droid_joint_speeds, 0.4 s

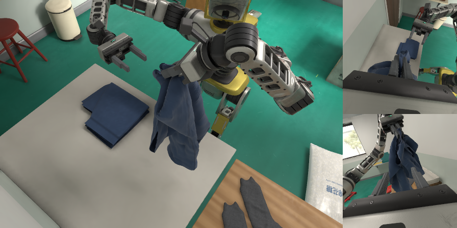R joints 122 67 -113 111 15 39 -90, 425 -103 476, 14 99 4, 99 -14 0, 60. L joints 116 29 -62 66 -60 92 -29, 474 68 585, 17 -71 -68, -99 -13 -11, 9. Torso joints 419. Base. Camera 835 340 1052, -46 -33 -82, -60 80 2

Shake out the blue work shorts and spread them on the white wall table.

[-0.34, -0.34, 0.20, 0.05, 0.45, -0.25, -0.54, 0.52, 0.01, -0.02, 0.00, -0.03, 0.00, 0.01, -0.01, 0.95, -0.004, 0.000, 0.000, 0.000]
